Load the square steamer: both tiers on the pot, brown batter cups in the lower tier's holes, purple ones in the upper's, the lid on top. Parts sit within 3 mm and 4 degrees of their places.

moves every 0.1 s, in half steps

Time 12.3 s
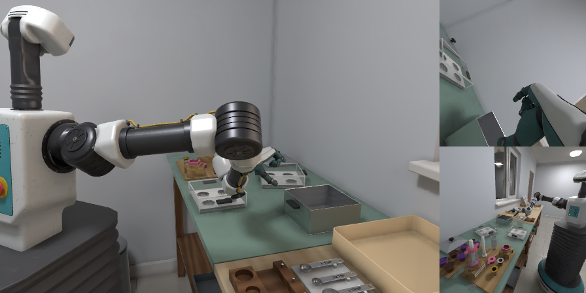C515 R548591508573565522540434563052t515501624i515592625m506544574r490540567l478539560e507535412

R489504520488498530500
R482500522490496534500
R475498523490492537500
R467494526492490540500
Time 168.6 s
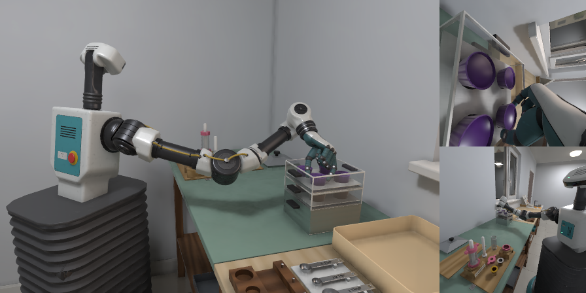C515 R577589491471582451586501450030t515515624i515576625m506545562r490542556l478541551e503585505

hold
hold
Rt501504500i501495500
Rt501500500i500499500
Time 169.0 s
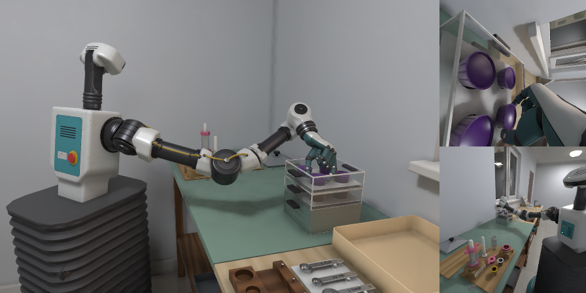C515 R577589491471582451586501450031t515515625i515577626m506545562r490542556l478541551e503585505

Rt500498500i500502500
Rt500496500i500504500
Rt500493500i500508500m500499503r500499502l500499501
Rt500495500m500499507r500497503l501497503
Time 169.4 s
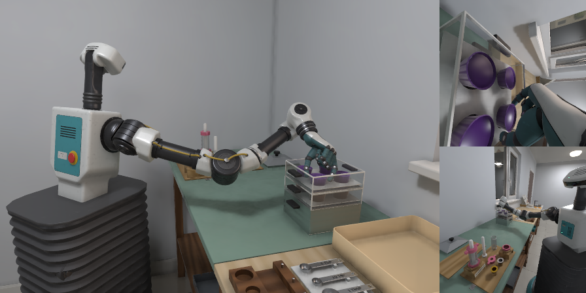C515 R577590492471582451586501450040t515509625i515583626m506544564r490542557l478541552e503585505

Rm500499508r500499506l500498505
Ri500501500m500500506r500499504
R496482499m500500505r500500503l500500502
R496454499t500501500r500500502l501500502
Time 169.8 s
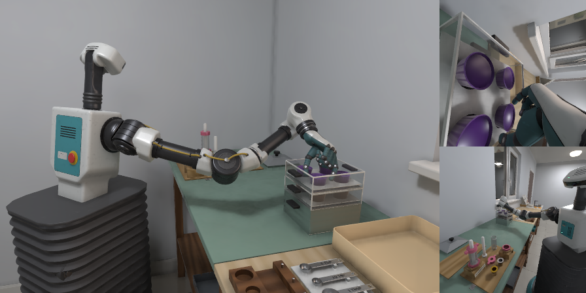C515 R577588492471582451586501450042t515508625i515586626m506544573r490540562l478539556e503585505

R499436513506498497500r500500502
R504436537517496494500r500500502l501500502
R508452558527494489500r500500502l500500502
R511472566534492488500r500500502
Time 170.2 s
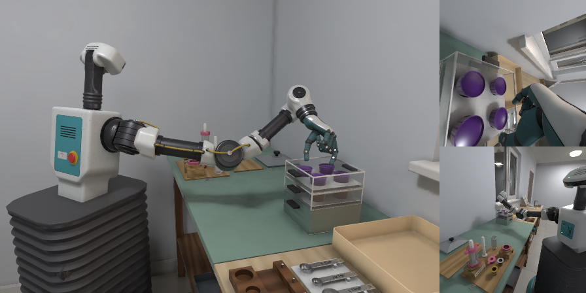C515 R579577500476589461588503452041t515508625i515586626m506544574r490540565l479539559e505579517

R511488566536492488500l500500501
R513494562538492486500
R511494561538492486500
R510494556538492486500
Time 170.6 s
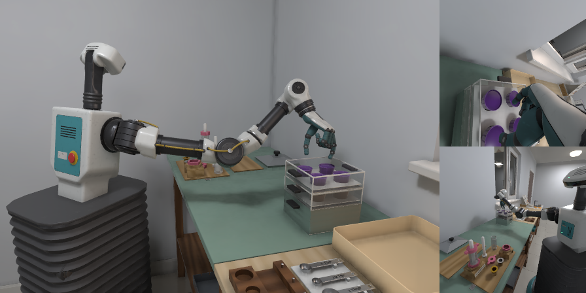C515 R583577514486598485591507459041t515508625i515586626m506544574r490540566l478539559e506577519

R508494555539492488500
R510496554539492488500
R510496554538492486500
R511498555538492486500
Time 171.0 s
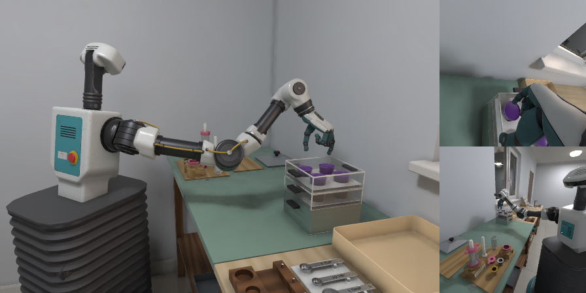C515 R586577526495599510594508466041t515508625i515586626m506544574r490540566l478539559e505578514

R510496556538492486500
R511496558539492488500
R511498561539490488500
R513498565539490488500
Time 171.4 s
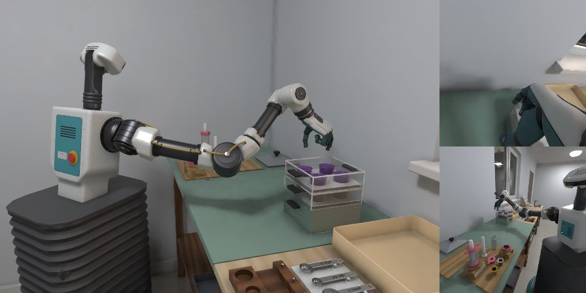C515 R589577539501593535596508474041t515508625i515586626m506544574r490540566l478539559e504579504

R514504566536492488500
R513514565534494488500
R510518548525496491500
R503508523
